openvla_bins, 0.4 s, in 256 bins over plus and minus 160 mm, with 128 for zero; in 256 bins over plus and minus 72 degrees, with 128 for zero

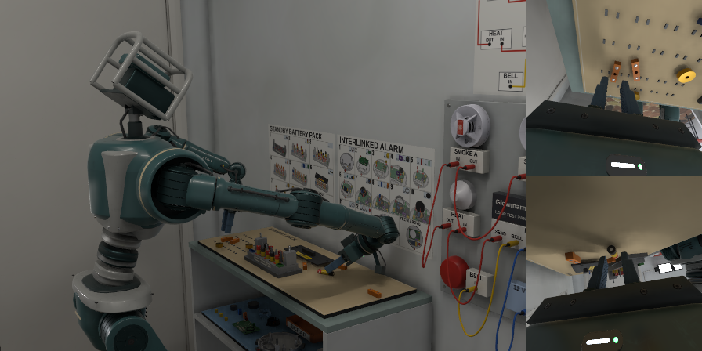R 201 266 1789, -65 56 52, -52 18 -84, 25. L -131 188 2165, -19 98 8, 45 16 -88, 23. Base. Camera 646, -3 -98 -19

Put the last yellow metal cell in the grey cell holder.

128 137 130 128 128 127 58 128 128 128 128 128 128 52 128 128 128
